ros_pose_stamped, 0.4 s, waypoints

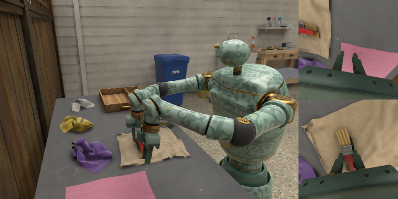R 636 -81 31, 0 0 -100, -100 6 0, 30. L 674 166 83, 14 0 -99, 7 100 1, 26. Base. Camera 886 816 563, -31 -89 -33, -94 33 0
right_pose: {position: {x: 0.6356, y: -0.0811, z: 0.0310}, orientation: {x: -0.687, y: 0.727, z: 0.000, w: 0.002}}
right_gripper: {position: 0.0295}
left_pose: {position: {x: 0.6736, y: 0.1660, z: 0.0832}, orientation: {x: 0.037, y: 0.997, z: 0.001, w: 0.071}}
left_gripper: {position: 0.0260}
base: {forward: 0.0000, left: 0.0000, turn_left: 0.000}

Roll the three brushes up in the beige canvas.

right_pose: {position: {x: 0.6353, y: -0.0811, z: 0.0289}, orientation: {x: -0.684, y: 0.730, z: 0.006, w: 0.001}}
right_gripper: {position: 0.0256}
base: {forward: 0.0000, left: 0.0001, turn_left: 0.000}
